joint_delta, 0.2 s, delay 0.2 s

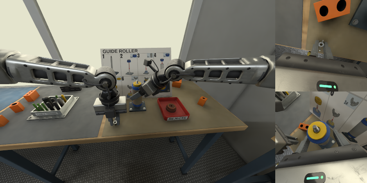R joints 105 36 -105 104 -86 37 10, 502 1 896, 35 62 -71, 87 -50 0, 78. L joints 110 32 -111 113 -77 75 82, 385 98 825, 0 0 -100, 11 -99 0, 17. Torso joints 267. Base. Head 0 34. Camera 129 0 1158, 83 0 -56, 0 -100 0

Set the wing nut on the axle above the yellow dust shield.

R529642491614523519456500 L583505560465606588464484 B500500500 E500501
